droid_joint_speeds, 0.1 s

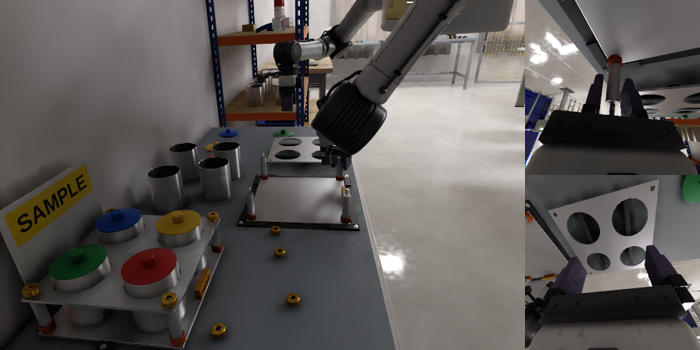R joints 19 56 -45 126 52 -93 64, 346 -281 189, -1 0 -100, -18 -98 0, 94. L joints 43 19 -105 109 48 -63 148, 207 -32 63, -21 -27 -94, 78 -62 0, 29. Torso joints 537. Base. Camera 421 908 471, 3 -91 -42, -100 0 -5

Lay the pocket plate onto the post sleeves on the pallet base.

[0.09, -0.16, -0.09, -0.01, -0.11, -0.14, -0.01, 0.00, 0.00, 0.00, 0.00, 0.00, 0.00, 0.00, 0.00, 0.69, 0.000, 0.000, 0.000, 0.00]
